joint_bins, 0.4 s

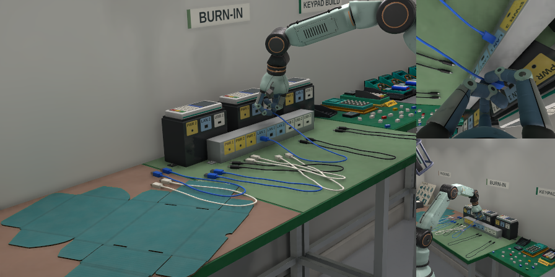R joints -20 29 68 -15 62 26, 603 169 901, 22 -9 -97, 97 -1 22, 13, tips 0 27 98, 8 2 129, -8 2 129. Torso joints 110. Base. Camera -528 1545 1338, 69 -67 -27, -70 -71 -6

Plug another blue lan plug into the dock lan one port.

127 153 82 125 168 118 0 128 128 128 128 128 128 128 128 128 128 128 128 128
